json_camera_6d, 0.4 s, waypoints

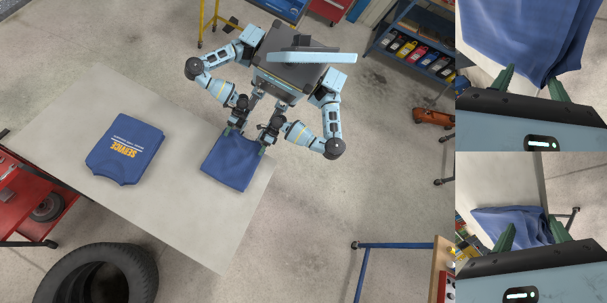R 2 -118 1353, -39 76 53, 30 -43 85, 66. L 200 -4 1340, -39 76 51, 29 -43 86, 65. Base. Camera 2043, 15 -38 -91
{"right": {"position": [0.002, -0.118, 1.353], "rotation": [-0.869, -0.491, 0.061, 0.304, -0.435, 0.848], "gripper": 0.066}, "left": {"position": [0.200, -0.004, 1.340], "rotation": [-0.875, -0.481, 0.053, 0.287, -0.429, 0.856], "gripper": 0.065}, "base": [0.000, 0.000, 0.000]}

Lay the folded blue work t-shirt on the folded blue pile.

{"right": {"position": [0.004, -0.123, 1.340], "rotation": [-0.869, -0.491, 0.058, 0.319, -0.467, 0.824], "gripper": 0.060}, "left": {"position": [0.200, -0.008, 1.326], "rotation": [-0.874, -0.484, 0.043, 0.305, -0.477, 0.824], "gripper": 0.061}, "base": [0.000, 0.000, 0.000]}
